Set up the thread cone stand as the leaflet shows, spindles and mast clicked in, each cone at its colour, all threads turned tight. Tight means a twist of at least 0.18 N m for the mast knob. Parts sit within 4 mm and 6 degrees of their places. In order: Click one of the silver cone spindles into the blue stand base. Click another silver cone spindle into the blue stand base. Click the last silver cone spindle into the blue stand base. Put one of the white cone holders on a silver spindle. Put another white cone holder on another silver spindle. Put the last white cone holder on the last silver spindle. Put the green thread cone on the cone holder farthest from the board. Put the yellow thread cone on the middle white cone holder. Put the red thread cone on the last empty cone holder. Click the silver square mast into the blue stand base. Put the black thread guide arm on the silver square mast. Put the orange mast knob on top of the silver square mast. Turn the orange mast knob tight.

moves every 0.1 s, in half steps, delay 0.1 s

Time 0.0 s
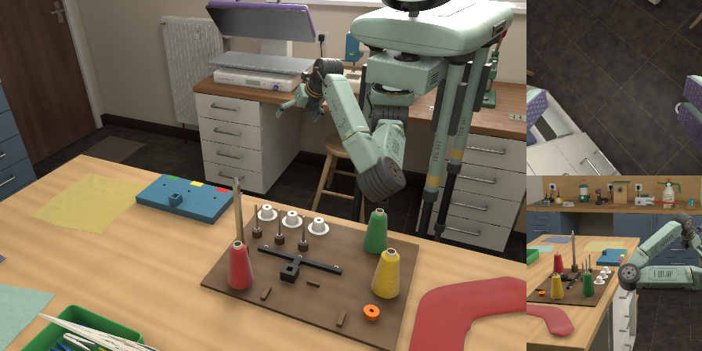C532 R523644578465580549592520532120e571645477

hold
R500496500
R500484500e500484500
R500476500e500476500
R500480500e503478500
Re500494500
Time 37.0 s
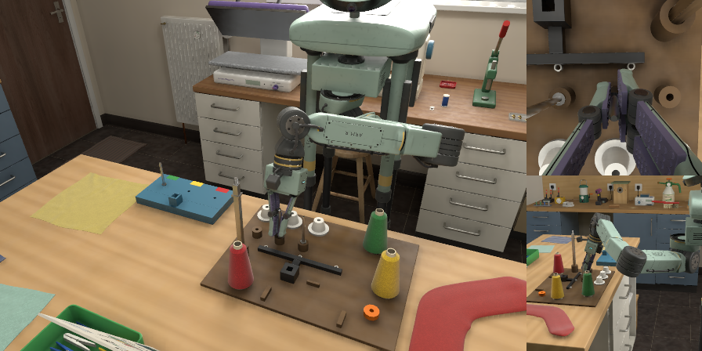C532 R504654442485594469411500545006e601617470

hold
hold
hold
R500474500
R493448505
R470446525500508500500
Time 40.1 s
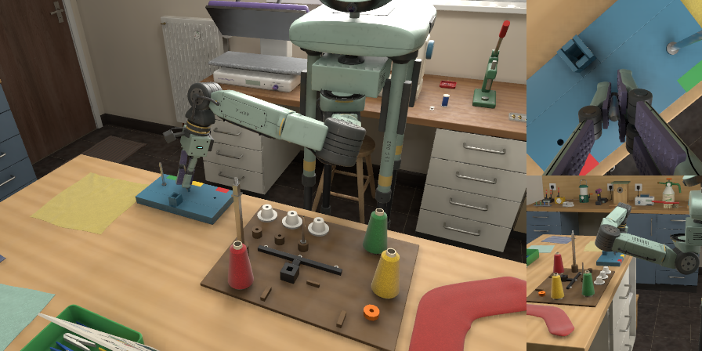C532 R442652494469594486459500591006e540609461

R502522501
R500524500
R500530500
hold
hold
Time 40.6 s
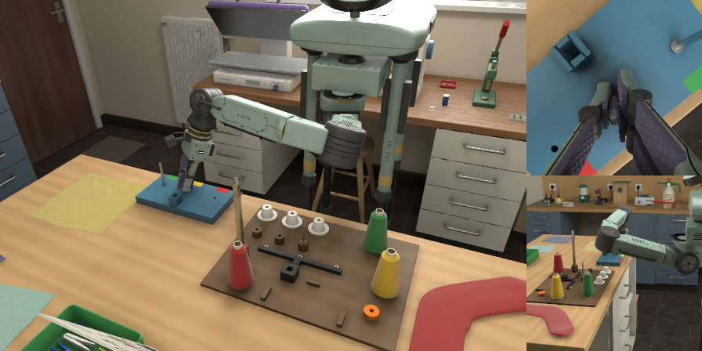C532 R441655494468594486459499591006e540610461

R501514498
R503506500
R503498500
R502492501
R502490501
hold
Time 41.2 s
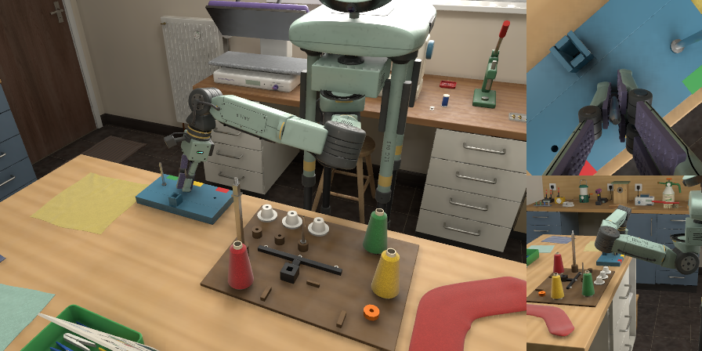C532 R441655494468594487459499591006e540610461

hold
R503490500500500500512
hold
hold
hold
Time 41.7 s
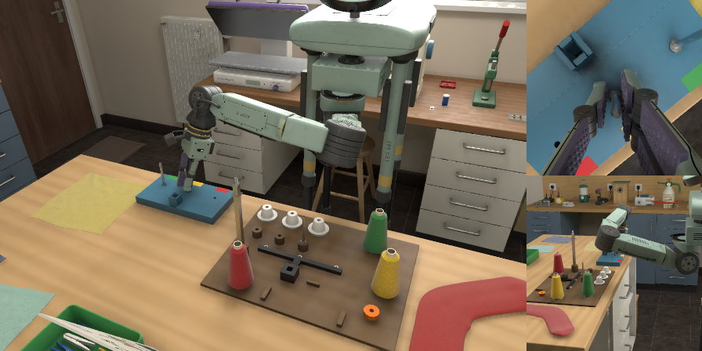C532 R442654494469594487459500591017e540610461

hold
hold
R500488500
R500464500
R499434502
R499412502
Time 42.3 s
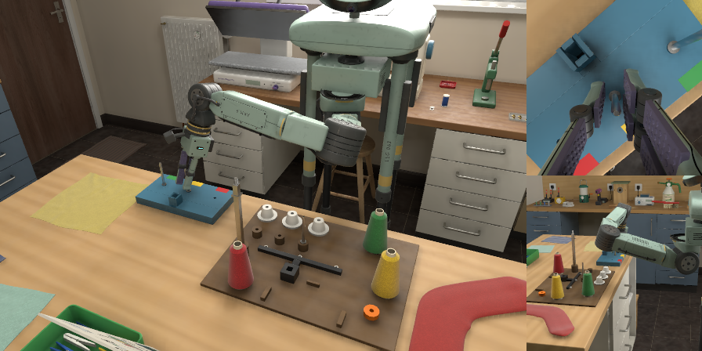C532 R442651494469594487459499591018e540608462

R508410493500496500506
R526416480500492500500
R548440461501486498500e542482502
R568470446501480498500e562498492
R579492435501474498500
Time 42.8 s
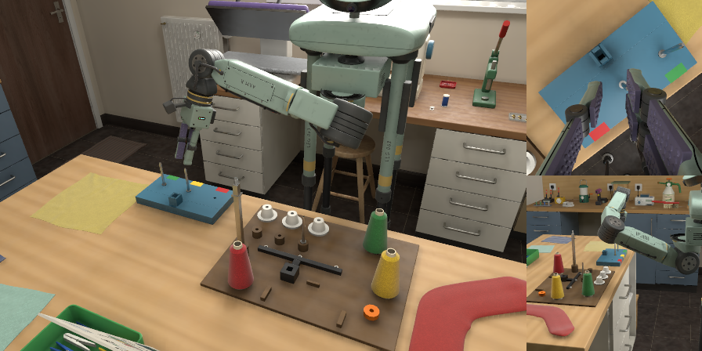C532 R447630490470594485454499589024e544599464

R583498433500472497500
R586500433501472496500
R585500434501474498500
R587498431501474498500
R587498431500474497500e575514508
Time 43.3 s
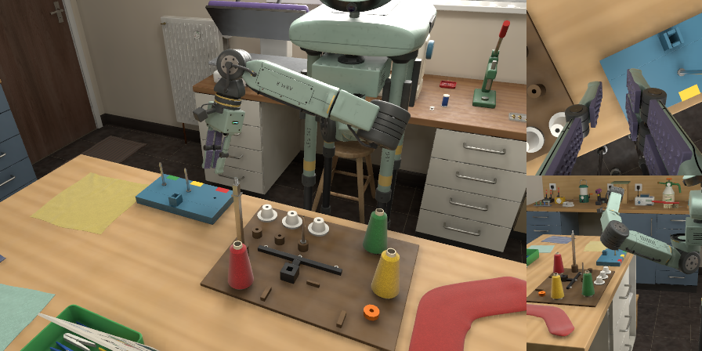C532 R469628473475595480435499576024e566601464

R583498433500474497500
R583498433498472499500
R585496434498472499500
R586498433498472499500
R584498431498474499500
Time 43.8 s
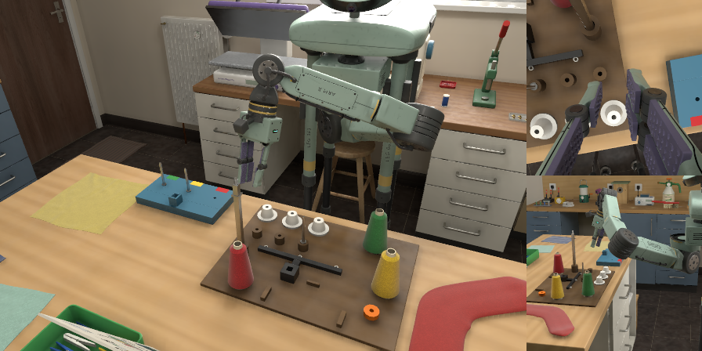C532 R491628455481595474418500558024e586604467

R584498431497474500500e557516522
R581500436497474500500e552518521
R572506444497474500500
R557516456497480500500e538504522
R534532473e533496523
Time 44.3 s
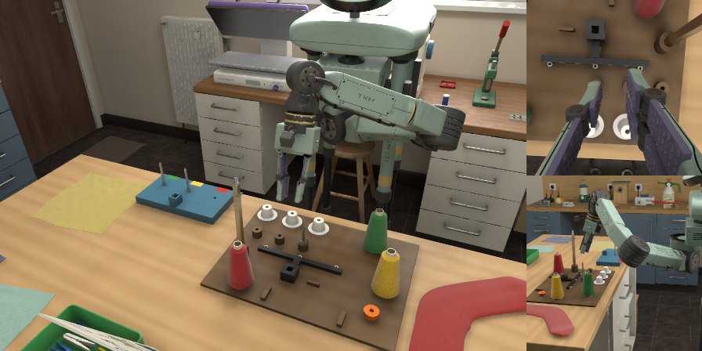C532 R511627440487594469408500539024e601608473

R514532488e524494518
R504518498e510494510
R500504500
hold
hold
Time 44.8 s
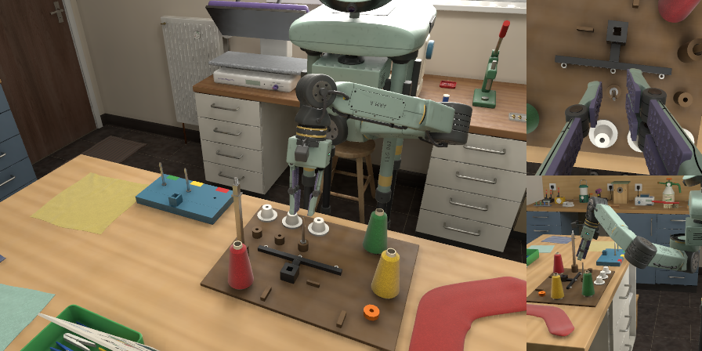C532 R517633435488594467406500533024e606607477

R502526501500498500500
R502552501
R502574501
R500578500
R499568502
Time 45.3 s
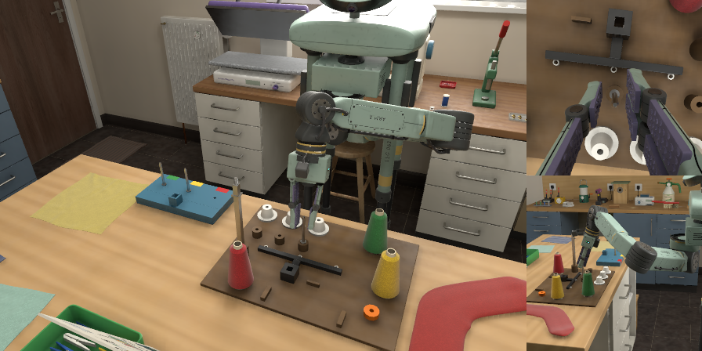C532 R518645435489594467405500532024e608611477

R500552500
R500528500
hold
hold
R502500501500500500476
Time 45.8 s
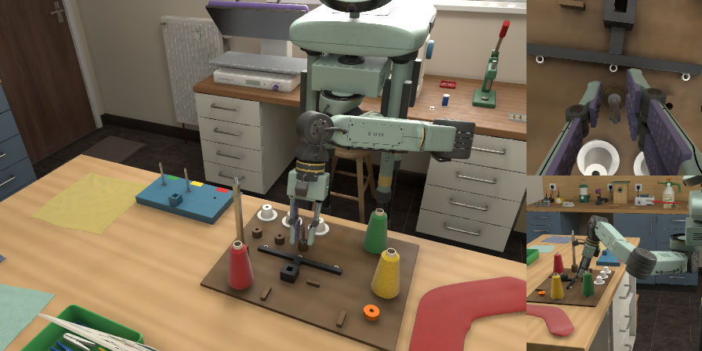C532 R518654435489594467405500532024e610617476

hold
R500500500
hold
hold
hold
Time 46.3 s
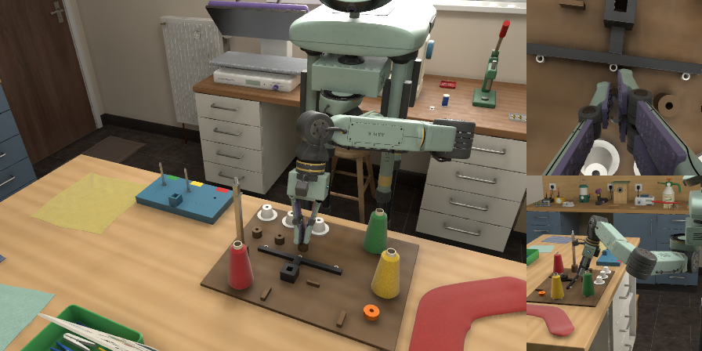C532 R518654435489594467405500532006e610617476

hold
hold
R500476500
R496452505500502500500
R476446522501508498500
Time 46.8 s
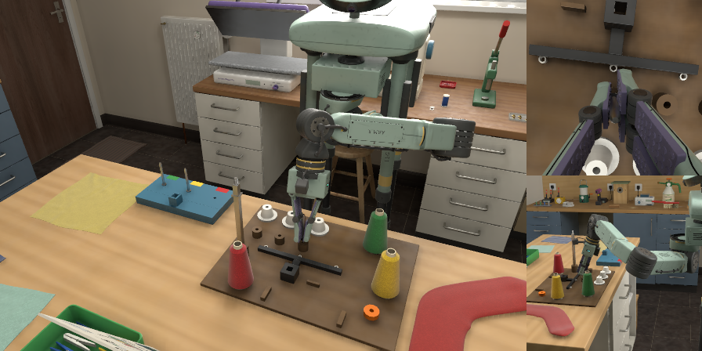C532 R518651435489594467405500532005e610616476

R452456541501516498500
R432476558501522498500e454484474
R424492568503526500500
R420500570503528500500
R417500570502528501500
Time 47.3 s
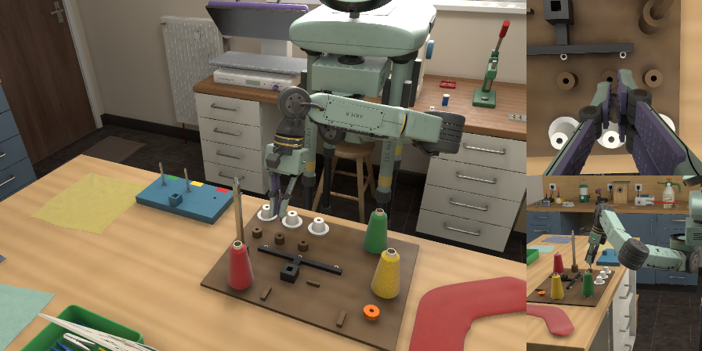C532 R503643448484594471412500548005e600610472

R416500574502528501500
R416500574502528501500
R418498573503528502500
R419498571502528504500
R420500570500528503500e424496481
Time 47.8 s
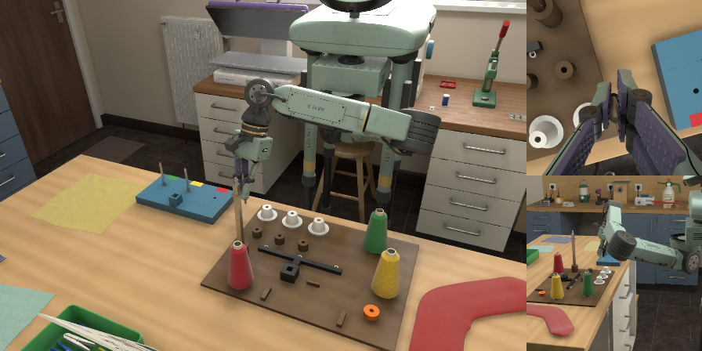C532 R481643467477595477427499569005e583606465

R419502571500528503500e420498483
R428504563500526503500e429500487
R441512553498524503500
R461526533498516503500
R478536518
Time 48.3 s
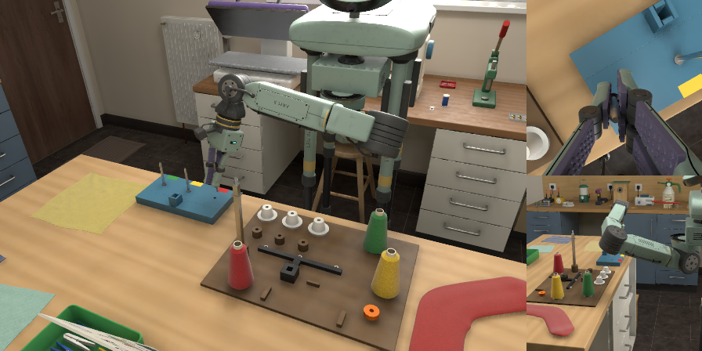C532 R463644482471594482444499583005e564605462

R492526507502500501500
hold
hold
hold
R501508498
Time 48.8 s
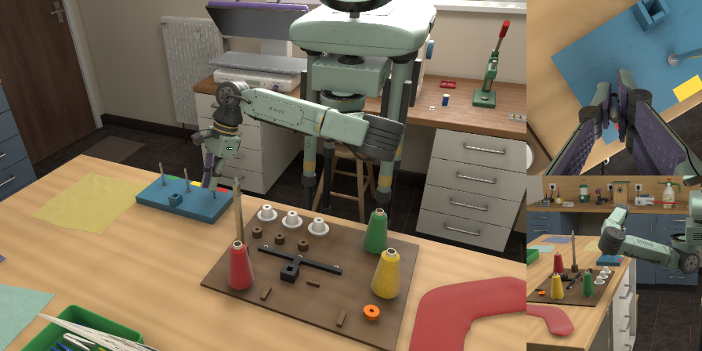C532 R461649485470594483446498584005e561607461

R501516498
R501520498
R500520500
R500522500
R500522500
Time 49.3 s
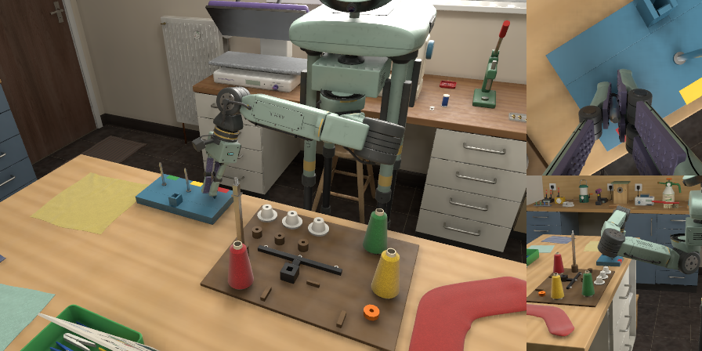C532 R461654484470594483446498584005e562608460

R500522500
R502526501
R501526498
hold
R503514500
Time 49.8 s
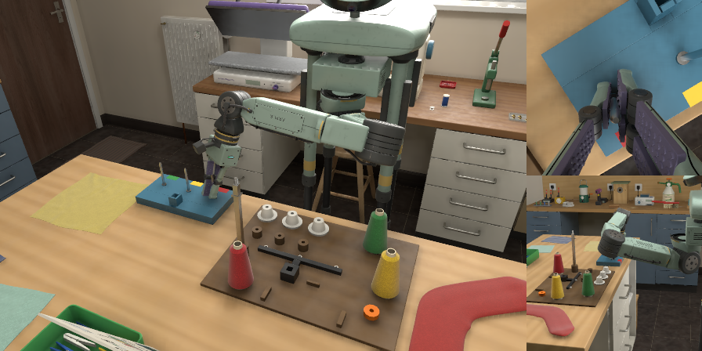C532 R460655484469593482446498584005e562609460

R503506500
R503498500
R503492500
R503490500
hold
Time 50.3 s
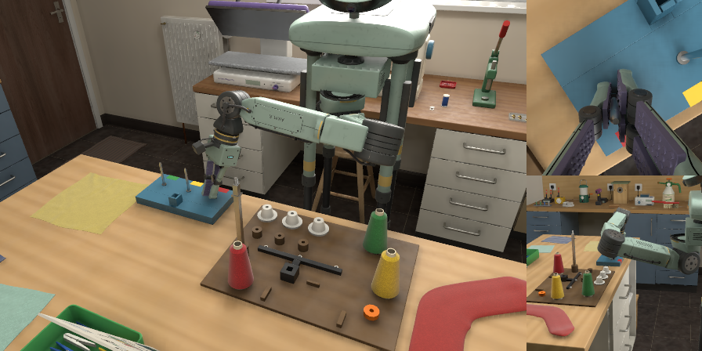C532 R460655484470594483446498584005e562609460

hold
R501490498500500500512
hold
hold
R500500500
hold
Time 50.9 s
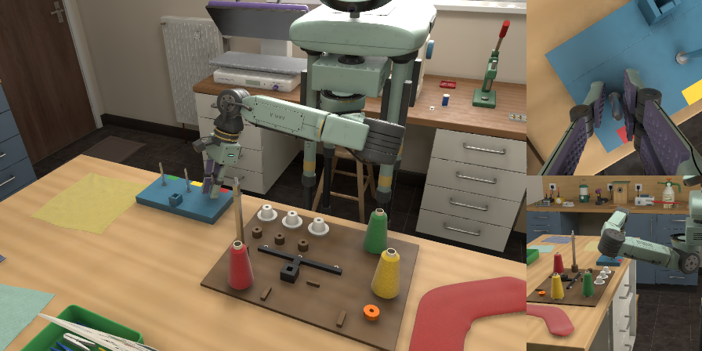C532 R461654484470594483446498584018e562608460

hold
R500486500
R500462500
R500434500
R500412503
R514412495500498500526
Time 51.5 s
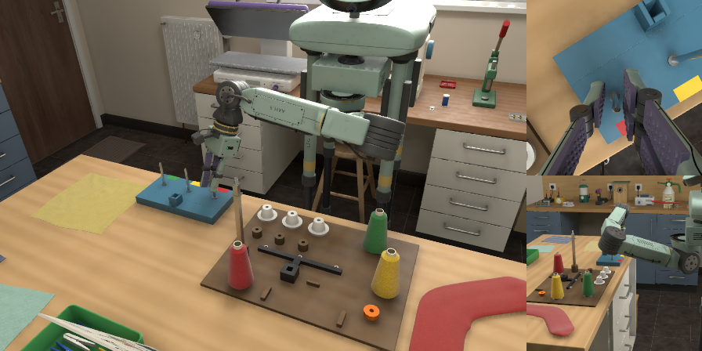C532 R461646484470594483446498584018e561605461

R537430486501494498500e525482510
R562466472500490497500
R584502464500486497500
R596528461500484497500
R600534459501482496500
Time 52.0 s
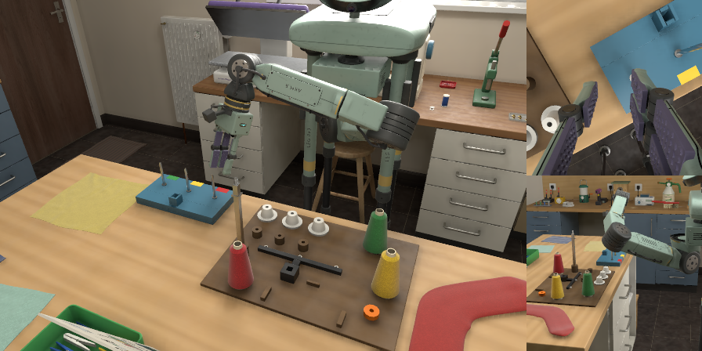C532 R473633480472594481441499580037e572602464

R595536460501482496500
R590540463501484496500e585542518
R571544471500488497500
R542546482
R516538492501498498500
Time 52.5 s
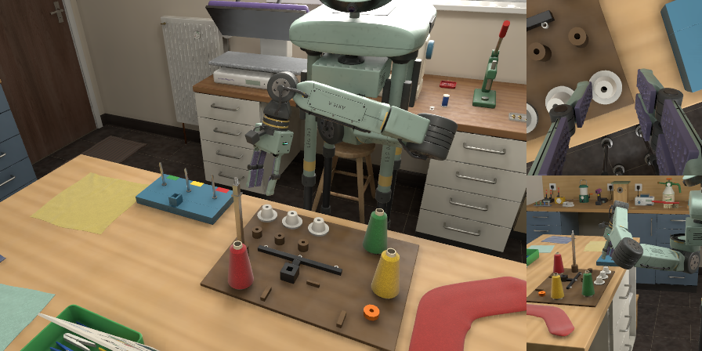C532 R496643470477595477430500571044e595612468

R504520498
hold
hold
hold
R499522502
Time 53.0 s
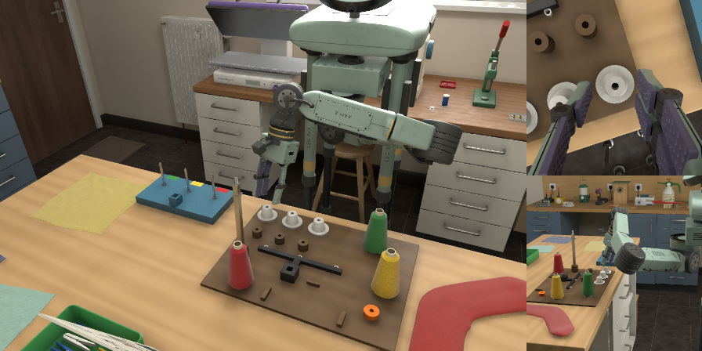C532 R499648469478595478429500570044e598615469

R499542502
R500546500
R500538500500498500500
R500522500
R500508500
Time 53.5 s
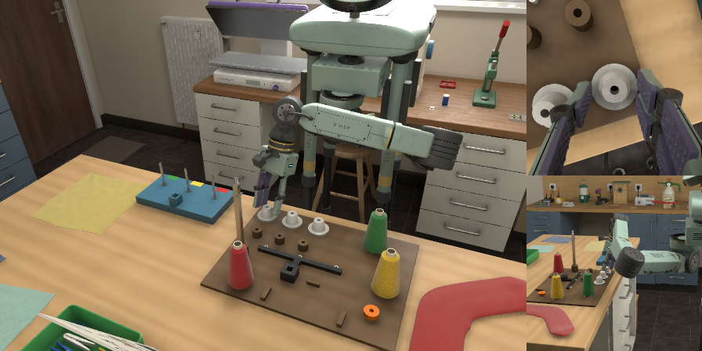C532 R498656469478595477429500570044e599619468

hold
R500500500500500500460
R500500500500500500460
R500500500500500500460
R500500500500500500460
hold
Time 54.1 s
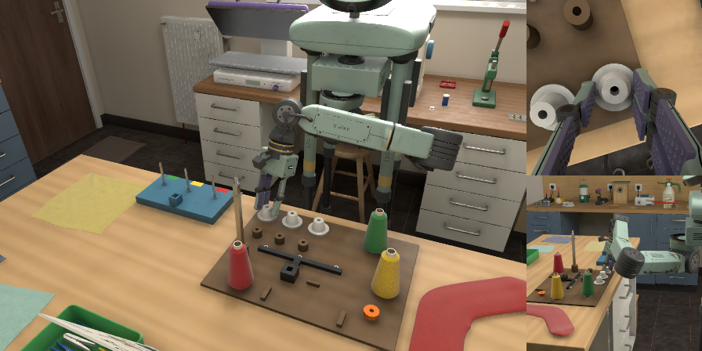C532 R498657469478595477428500570036e599619468

hold
hold
hold
R500474500
R500446500
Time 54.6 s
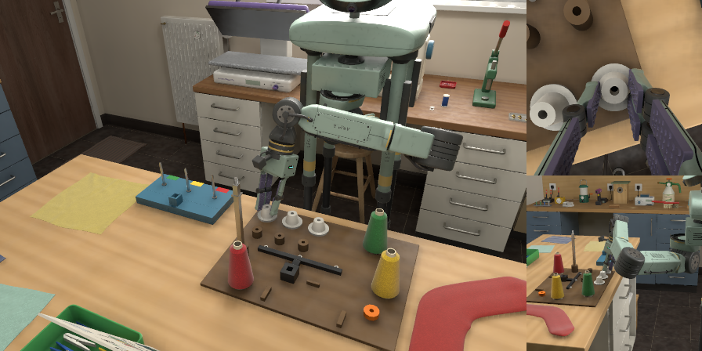C532 R498657469478595477428500570027e599619468

R495418503
R484406508500502500500
R460410519500508500500e446448491
R435428531500514500500e423450485
R412456541501518498500e407454483
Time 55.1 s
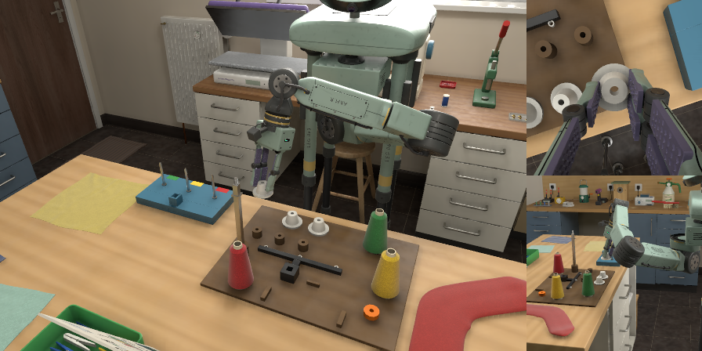C532 R495637471477595478430500571027e593608468

R403478546501518498500e401464484
R399490548500520500500e399472487
R398492550499520502500e399476492
R401492549499520502500e400486495
R399492548500520503500e385510491
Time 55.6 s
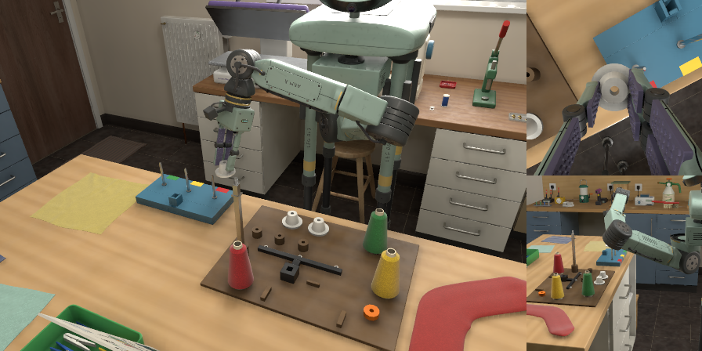C532 R472631482476595482442501581027e566598465

R399494548500520503500e386516497
R400496546500518503500e396504510
R398492550499520502500e399492522
R399492548499520502500e405492527
R407498544500520503500e415500527
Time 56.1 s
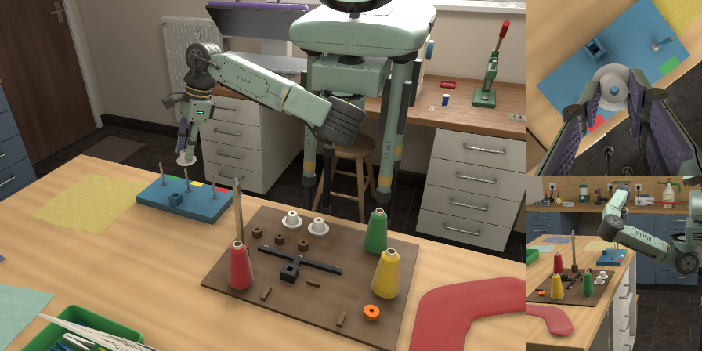C532 R446628494473595487457500590027e537598466

R418506537499518504500e427506525
R442522526
R469536514500504503500
R489528504
hold
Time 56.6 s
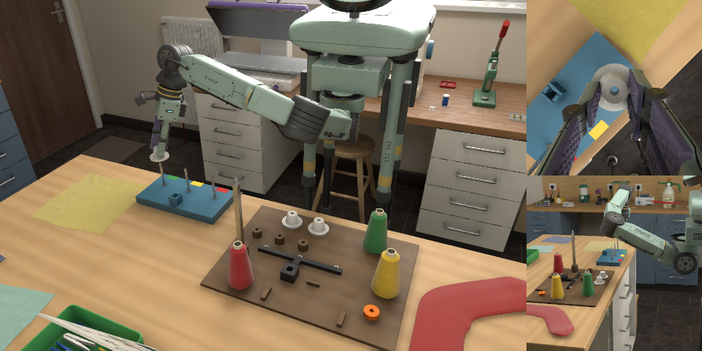C532 R425632504470595490470500595027e520600471

R501500498
hold
R501502498
R501510498
R502522497
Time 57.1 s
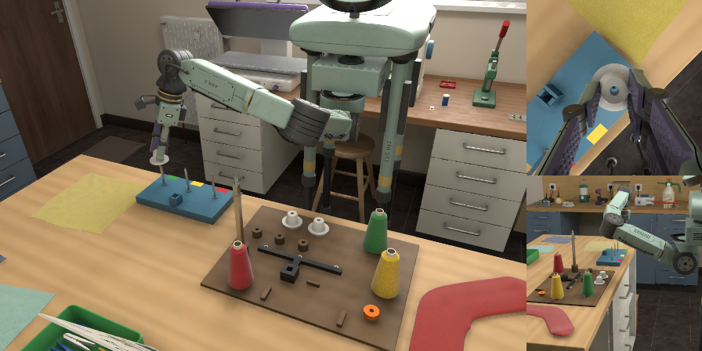C532 R425633504470595491470500595027e521600471

R502538497
R501550498
R500564500
R500568500
R500560500
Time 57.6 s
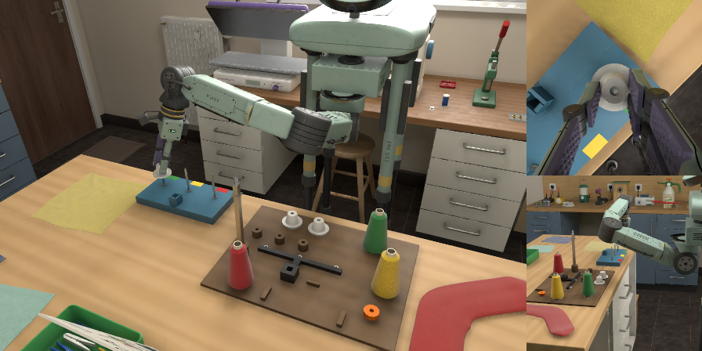C532 R425646504470595490470500595027e522605468

R500542500
R500522500
hold
R500500500
hold
R500500500500500500511
hold
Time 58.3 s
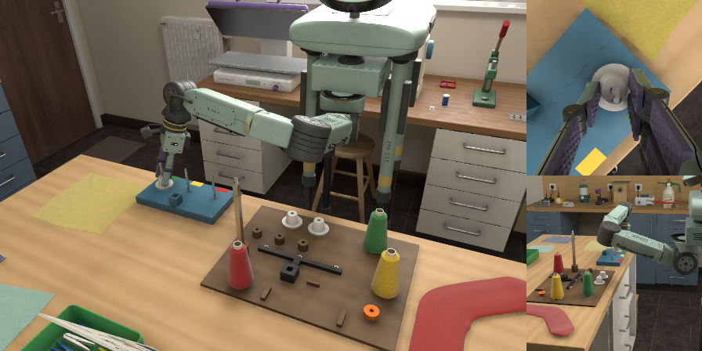C532 R425653504470595491470500595027e522609467

hold
hold
R500496500
R500474500
R500448500
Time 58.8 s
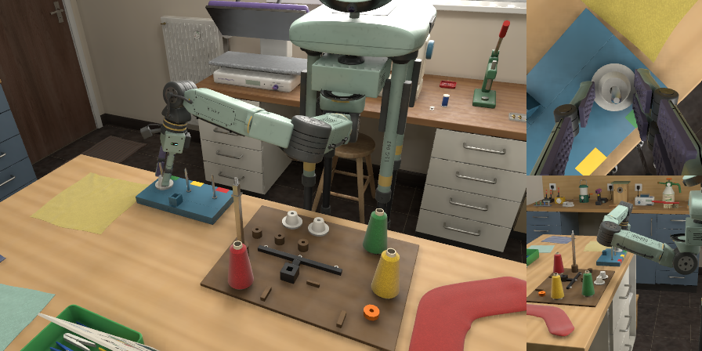C532 R425653504470595491470500595039e522609467

R502418501
R504406498500498500505
R528414487501492498500
R557442473501486498500e543476493
R582474460501480498500e570490479
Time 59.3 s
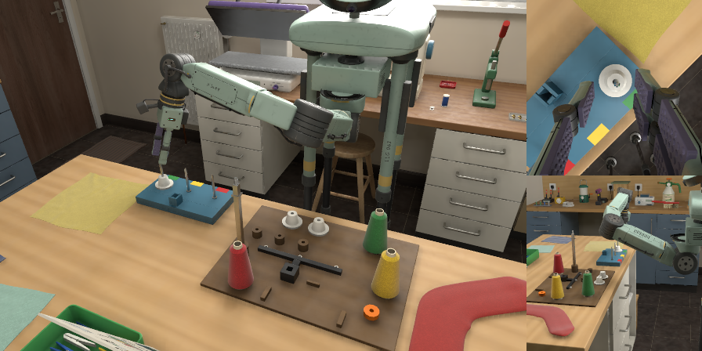C532 R427634503470595490468500595042e523600470

R597496451500474497500e587498474
R601508449501474496500
R602508450502474497500
R602508450502472497500
R605508450500472497500
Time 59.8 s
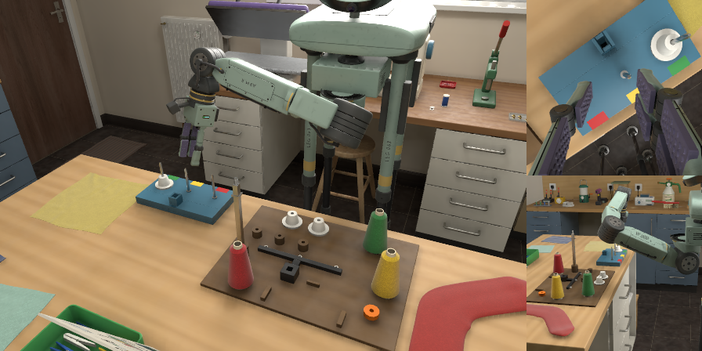C532 R451631491474595485449499586044e546599464

R602508450500474497500
R603508449500474497500e598518501
R602508450500472497500e596522504
R603510449500472497500
R602508450501472498500
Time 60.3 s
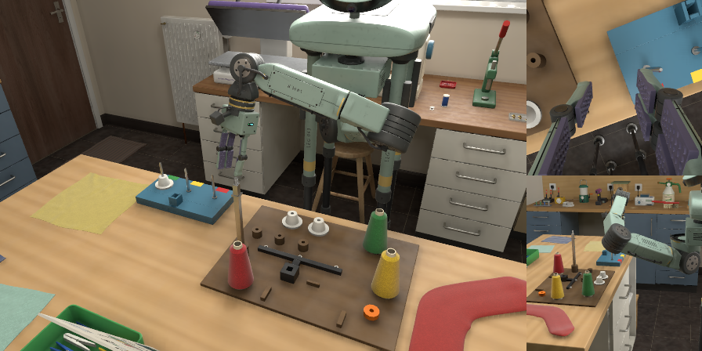C532 R478633478479595479430500571044e572603464

R602508450500472500500
R601510452498472499500
R594514454498472499500e596498550
R579534460498478499500e584504548
R562552470498484499500
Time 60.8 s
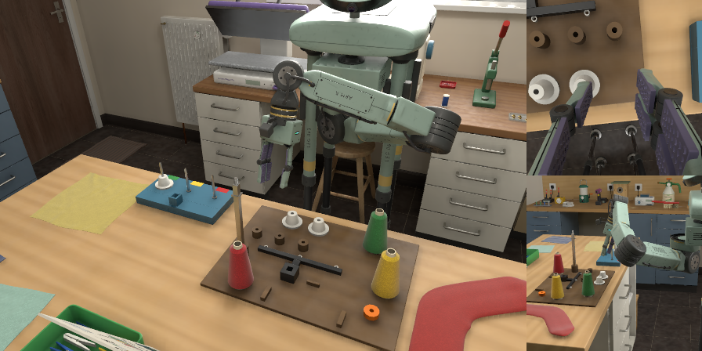C532 R505635466484595474414500551044e599607472

R539560480
R517552491
R506532499
hold
hold
